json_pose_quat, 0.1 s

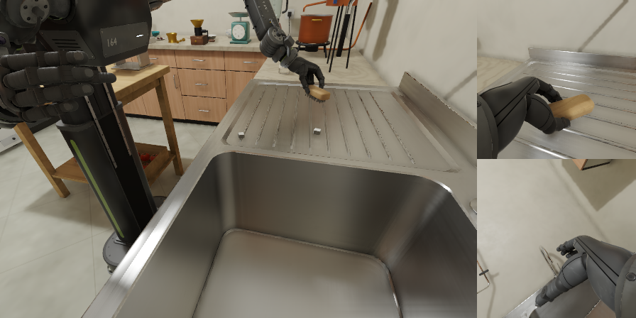R 367 -378 1138, 86 51 -2, 48 -79 38, 81, tips 13 -10 103, 18 89 104, 3 90 105, -11 90 102, -24 88 86. L 645 165 958, 37 -53 -76, -82 -57 0, 29, tips 13 -14 105, 20 -57 105, 7 -56 105, -8 -35 48, -18 -35 43. Camera 592 -592 1203, -21 78 -58, 97 25 -2
{"right": {"position": [0.367, -0.378, 1.138], "rotation": [0.053, -0.639, -0.320, -0.698], "gripper": 0.081, "thumb": [0.013, -0.010, 0.103], "index": [0.018, 0.089, 0.104], "middle": [0.003, 0.090, 0.105], "ring": [-0.011, 0.090, 0.102], "little": [-0.024, 0.088, 0.086]}, "left": {"position": [0.645, 0.165, 0.958], "rotation": [0.159, 0.831, -0.437, 0.304], "gripper": 0.029, "thumb": [0.013, -0.014, 0.105], "index": [0.020, -0.057, 0.105], "middle": [0.007, -0.056, 0.105], "ring": [-0.008, -0.035, 0.048], "little": [-0.018, -0.035, 0.043]}}

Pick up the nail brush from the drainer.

{"left": {"position": [0.632, 0.144, 0.956], "rotation": [0.125, 0.874, -0.344, 0.319], "gripper": 0.014, "thumb": [0.018, -0.059, 0.083], "index": [0.017, -0.034, 0.096], "middle": [0.004, -0.033, 0.093], "ring": [-0.009, -0.035, 0.047], "little": [-0.018, -0.034, 0.044]}}
